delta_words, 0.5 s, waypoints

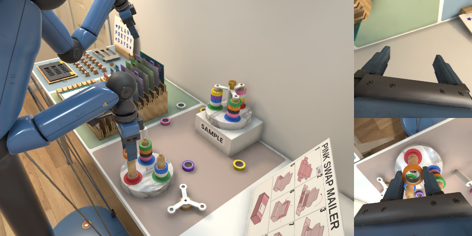R -138 559 603, 0 100 0, -42 0 91, 42. L -202 408 1288, 28 89 36, -26 -29 92, 94. Base. Camera 1573, 1 58 81, 100 -1 0

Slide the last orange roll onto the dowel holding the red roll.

R down 34 close 4 L right 0 B500500500
